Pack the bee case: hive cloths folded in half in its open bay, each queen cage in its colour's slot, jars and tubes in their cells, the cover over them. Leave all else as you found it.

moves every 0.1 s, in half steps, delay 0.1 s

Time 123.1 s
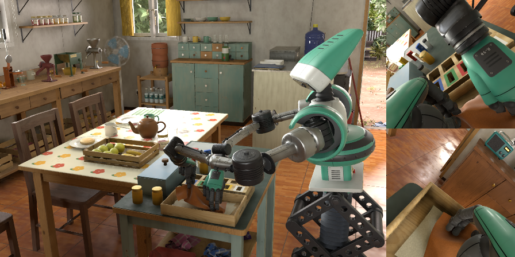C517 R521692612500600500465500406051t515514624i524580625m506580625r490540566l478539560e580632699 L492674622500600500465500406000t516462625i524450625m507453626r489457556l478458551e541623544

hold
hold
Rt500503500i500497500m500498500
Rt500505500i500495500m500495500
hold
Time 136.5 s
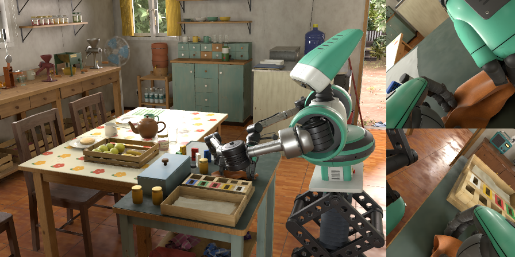C517 R565693687500600500465500407031t515524624i523571625m506570625r490540566l479539560e642628752 L531693700500600500465500406032t514476624i524430625m506429625r490460566l478461560e537634597

Rt500498500 Lt501503500i500497500m500497500
Rt500495500i500504500m500504500 Lt501504500i500496500m500496500
hold
hold
hold
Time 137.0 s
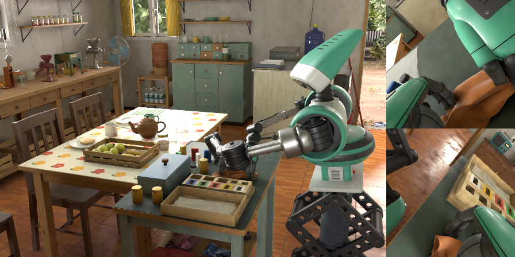C517 R565693687500600500465500407040t515519624i523575625m506574625r490540566l479539560e642628752 L531693700500600500465500406040t515480624i524426625m506425625r490460566l478461560e537634597

hold
Rt500498500i500502500m500502500 Lt500503501i500497500m500498500
Rt500496500i500504500m500504500 Lt500505501i500496500m500496500
Li500496500
Lt500502500
hold
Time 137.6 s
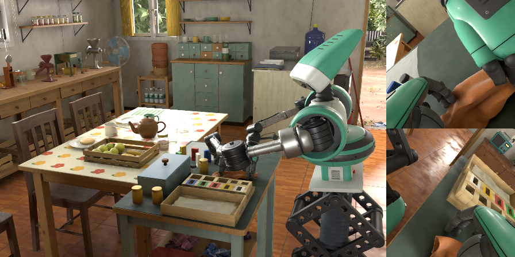C517 R565693687500600500465500407048t514515624i523579625m506579625r490540566l479539560e642628752 L531693700500600500465500406048t515485625i524422625m506421625r490460566l478461560e537634597

hold
Rt501498500i500502500m500502500 Lt500502500i500498500m500498500
R502496499 L502496499
R502490499 L502490499t500502500i500498500
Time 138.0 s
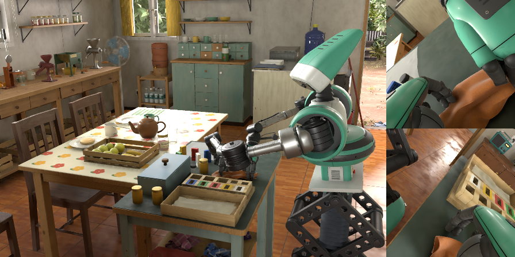C517 R566693687500600500465500407050t515514624i523580625m507580625r490540566l479539560e642628752 L531693700500600500465500406050t515485625i524421625m506420625r490460566l478461560e537634597

R502476504t500498500i500502500m500502500e502484504 L502476499t500502500i500498500m500498500
R503464505t500497500i500502500m500502500 L501466497t500503500i500498500
R503456507 L502458495i500498500m500498500
R504456509500498500500 L502454495
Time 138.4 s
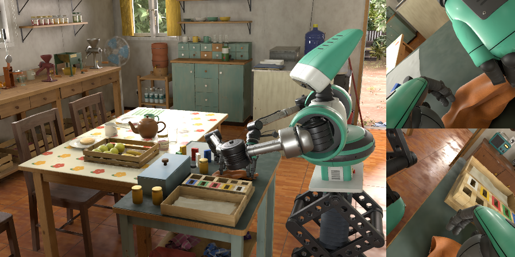C517 R566688688500600500465500407055t515512624i523582625m507582625r490540566l479539560e643625753 L532688699500600500465500406055t515488625i524418625m507418625r490460566l478461560e536631596

R507460514 L503456492
R510464520 L501460488
R516466528 L498462483
R521468534 L498462479e491478478
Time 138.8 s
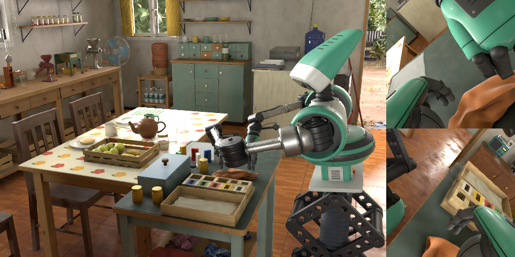C517 R567680691500600500465500406057t515511624i523582625m507582625r490540566l479539560e647621754 L532679697499600500465500406057t515489625i524418625m507417625r490460566l478461560e534628593

R525468539 L498462472e491478473
R526470541 L497462470e492480470
R528472544 L496466469
R525476541 L497468470
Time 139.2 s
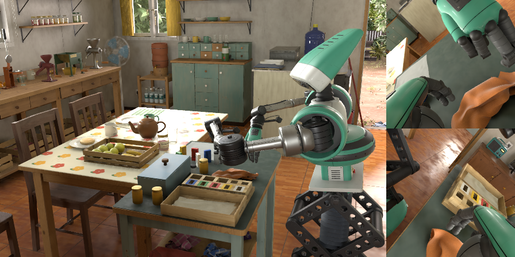C517 R573674699499600500465500406057t515511624i523582625m507582625r490540566l479539560e656616754 L531672692500600500465500406057t515489625i524418625m507417625r490460566l478461560e533624587

R516484528 L498480481
hold
R501500502
L500500500
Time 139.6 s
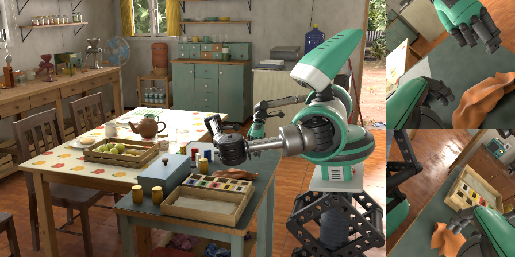C517 R575671704500600500465500406057t515511624i523582625m507582625r490540566l479539560e660614753 L531668689500600500465500406057t515489625i524418625m507417625r490460566l478461560e532623584

hold
hold
R511496532t500501500 L516500506502500499500t500499500i500501500m500501500
R521492566t500502500m500499500 L533502513504500498500t500498500i500502500m500502500
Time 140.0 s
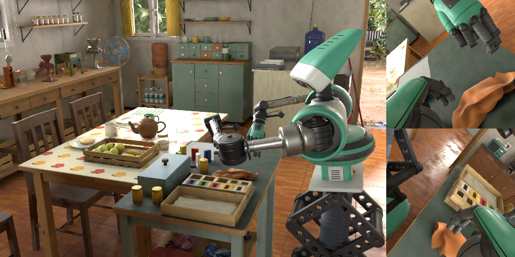C517 R576671706500600500465500406057t515511624i523582625m507582625r490540566l479539560e661614753 L532668689500600501465501406057t515489625i524418625m507417625r490460566l478461560e532623584

R525490584t500501500i500499500 L544506518504500498500t500493499i500503500m500503499
R525492584i501500500 L550510520504500498500t500498500m500502500
R524492582t500505500i500498500m500498500l500500499 L553514521505500497500t500495500i500503500m500503500
R522494578t500501500i500499500m500499500l501500500 L555516522505498497500t501488499i499507500m500507499r500500497l501500498
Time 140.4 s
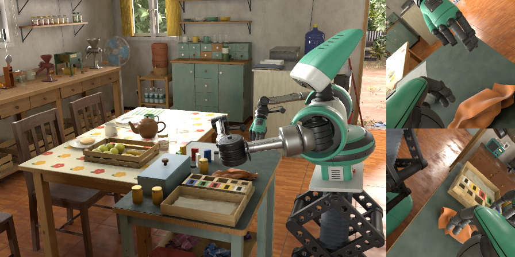C517 R581669723499600500465500406054t515512624i524582625m507581625r490540566l479539560e669610751 L542670693502600504465504407050t515485624i524421625m506420625r490460566l478461560e533625586

R520496577t500505500i500497500m500497500l500500499 L560518522505498497500t500498500i500501500m500501500r500500501l501500500e502506514
R519498575t500499500i500499500m500499500l501500500 L568522525t500502500m500500501r500500501
R517498576 L578532529i501498500l500500501
R516498574m500501500 L591544532
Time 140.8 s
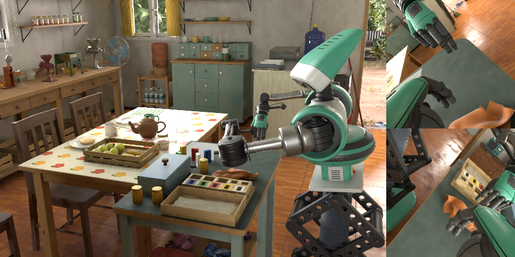C517 R585669739499600500465500406050t515514624i524580625m507579625r490540566l479539559e671609750 L556675699503600506465506406046t515483624i524422625m507422626r490460566l479461559e534627591

R513498567 L588554531m500500499
R509500551 L573554527m500500499
R505500529 L543550515
R501500511 L516544506
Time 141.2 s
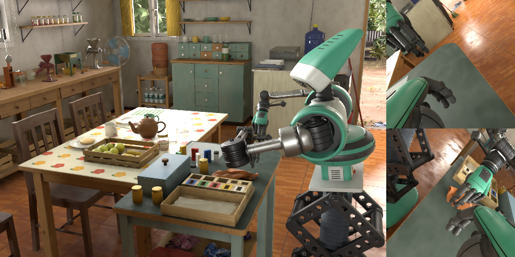C517 R588669750499600500465500406051t515514624i524580625m507580625r490540566l479539559e671609750 L571686704503600506465506406046t515484624i524422625m506422625r490460566l479461560e537632598

L502540499
L499536498
L500530500
L500522500
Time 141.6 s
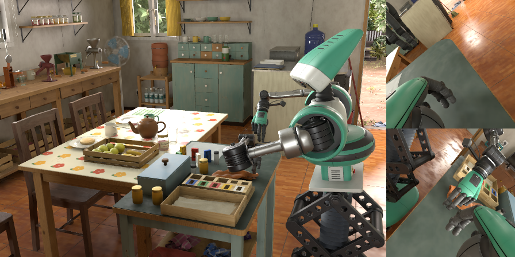C517 R587669750500600500465500406051t515514624i524580625m507580625r490540566l479539559e671609751 L571694704503600506465507406046t515484624i524422625m506422625r490460566l479461560e539636598

L502512499
L502504499e498496501
L508504498
L513504498
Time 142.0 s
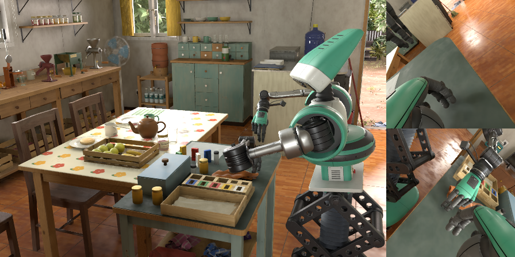C517 R587669750500600500465500406051t515514624i524580625m507580625r490540566l479539559e671609751 L571695704502600506465506406047t514484624i524422625m506422625r490460566l479461560e539636599

L518502500t501500500
L522502500502500499500t503500500
L526502499t505499500
L528502498
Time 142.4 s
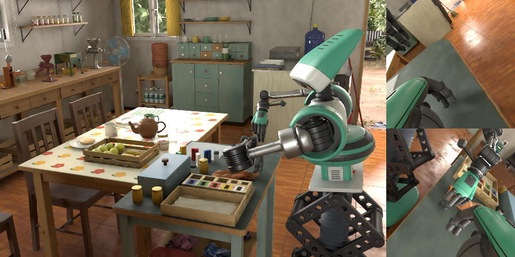C517 R587669750500600500465500406051t515514624i524580625m507580625r490540566l479539559e671609751 L575695704502600507465507407048t512485624i524422625m506422625r490460566l479461560e539637599

L530502499t506498501
L531502500t506498501
L530502499t506498501
L528504498t507497500
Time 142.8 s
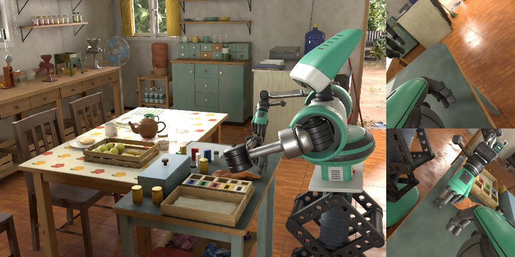C517 R587669750500600500465500406051t515514624i524580625m507580625r490540566l479539559e671609751 L580695704502600507465507407048t513485625i524422625m506422625r490460566l479461560e540638600

L520504499
Lt507497500
hold
Lt507497500
hold
L504500498
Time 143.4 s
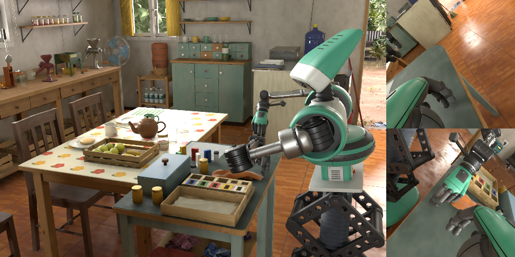C517 R587669750500600500465500406051t515514624i524580625m507580625r490540566l479539559e671609751 L582695704502600507465507407047t515485624i524422625m506422625r490460566l479461560e540638601

L504488498
L501474497t501498500
L497466493498500501500t497500500m500501500
L492468488t495500500m500500501
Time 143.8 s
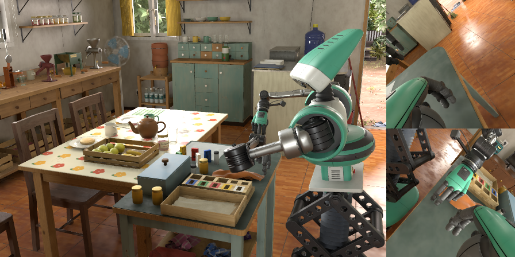C517 R587669750500600500465500406051t515514624i524580625m507580625r490540566l479539559e671609751 L582691703502600506465507407045t518482624i524422625m506422625r490460566l479461560e540636600

L487472477496500502500t497496500i499502500m500502500r500500499
L481476465495500503500t498499500m500502500r500499500e482474473
L476480456494500501500t500495499i499503500m500503499r500500499
L476486456494500501500t500501500i500501500m500501500r500500501
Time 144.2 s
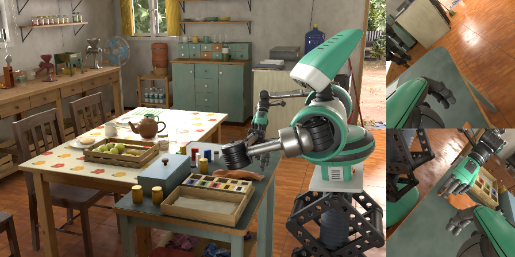C517 R587669750500600500465500406051t515514624i524580625m507580625r490540566l479539559e671609751 L579686697501600503465503406041t515480624i523424625m506424625r490460566l479461560e536632595

L486492471
hold
hold
L499502503
